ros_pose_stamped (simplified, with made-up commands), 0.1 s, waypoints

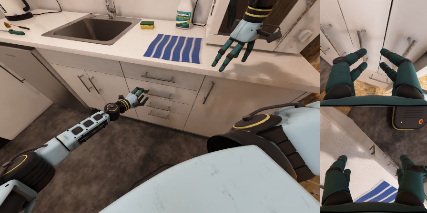R 328 -479 345, 0 0 -100, 0 100 0, 112, tips 19 -66 131, 19 66 131, -19 66 131, -19 -66 131. L 554 -175 101, 38 -89 -26, 21 -19 96, 29, tips 19 22 131, 19 -23 131, -19 -23 131, -19 23 131. Camera 117 -38 583, 52 -29 -81, -49 -87 0
right_pose: {position: {x: 0.3276, y: -0.4792, z: 0.3449}, orientation: {x: 0.000, y: -1.000, z: -0.001, w: 0.001}}
right_gripper: {position: 0.1117}
right_thumb: {thumb_x: 0.0186, thumb_y: -0.0658, thumb_z: 0.1312}
right_index: {index_x: 0.0186, index_y: 0.0657, index_z: 0.1312}
right_middle: {middle_x: -0.0186, middle_y: 0.0657, middle_z: 0.1312}
right_ring: {ring_x: -0.0186, ring_y: -0.0657, ring_z: 0.1312}
left_pose: {position: {x: 0.5538, y: -0.1748, z: 0.1011}, orientation: {x: 0.767, y: 0.205, z: 0.084, w: 0.603}}
left_gripper: {position: 0.0288}
left_thumb: {thumb_x: 0.0186, thumb_y: 0.0222, thumb_z: 0.1313}
left_index: {index_x: 0.0186, index_y: -0.0228, index_z: 0.1310}
left_middle: {middle_x: -0.0186, middle_y: -0.0228, middle_z: 0.1310}
left_ring: {ring_x: -0.0186, ring_y: 0.0229, ring_z: 0.1310}

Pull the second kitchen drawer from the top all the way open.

right_pose: {position: {x: 0.3277, y: -0.4794, z: 0.3453}, orientation: {x: 0.000, y: -1.000, z: -0.001, w: 0.000}}
left_pose: {position: {x: 0.5484, y: -0.1925, z: 0.0679}, orientation: {x: 0.751, y: 0.280, z: 0.173, w: 0.573}}
left_gripper: {position: 0.0285}
left_thumb: {thumb_x: 0.0186, thumb_y: 0.0221, thumb_z: 0.1305}
left_index: {index_x: 0.0186, index_y: -0.0226, index_z: 0.1318}
left_middle: {middle_x: -0.0186, middle_y: -0.0226, middle_z: 0.1318}
left_ring: {ring_x: -0.0186, ring_y: 0.0227, ring_z: 0.1317}
